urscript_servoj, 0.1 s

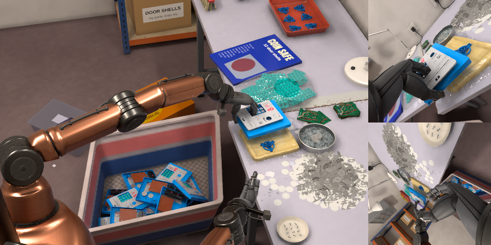R joints 27 83 59 78 -23 8 111, 666 80 134, 49 80 34, 19 29 -94, 45, tips 13 11 105, 18 68 105, 3 68 105, -10 68 102. L joints 15 76 -42 26 54 36 -40, 733 411 57, 15 -3 -99, -98 -11 -14, 47, tips 13 -6 105, 18 -66 105, 3 -65 105, -11 -65 102. Torso joints 15. Camera 283 -954 1419, 12 71 -70, 98 -19 -2
servoj([0.4768, 1.4544, 1.0266, 1.3600, -0.4080, 0.1433, 1.9378]) # right
rq_move(113) # right
set_thumb([0.013, 0.011, 0.105]) # right
set_index([0.018, 0.068, 0.105]) # right
set_middle([0.003, 0.068, 0.105]) # right
set_ring([-0.010, 0.068, 0.102]) # right
servoj([0.2552, 1.3251, -0.7327, 0.4522, 0.9378, 0.6279, -0.6957]) # left
rq_move(106) # left
set_thumb([0.013, -0.006, 0.105]) # left
set_index([0.018, -0.066, 0.105]) # left
set_middle([0.003, -0.065, 0.105]) # left
set_ring([-0.011, -0.065, 0.102]) # left
set_torso([0.015])

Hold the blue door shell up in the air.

set_thumb([0.013, 0.010, 0.105]) # right
set_index([0.018, 0.067, 0.105]) # right
set_middle([0.003, 0.069, 0.105]) # right
servoj([0.1988, 1.2208, -0.6845, 0.5997, 0.9427, 0.6305, -0.8063]) # left
rq_move(152) # left
set_thumb([0.014, -0.030, 0.102]) # left
set_index([0.018, -0.053, 0.103]) # left
set_middle([0.003, -0.059, 0.104]) # left
set_ring([-0.011, -0.061, 0.101]) # left
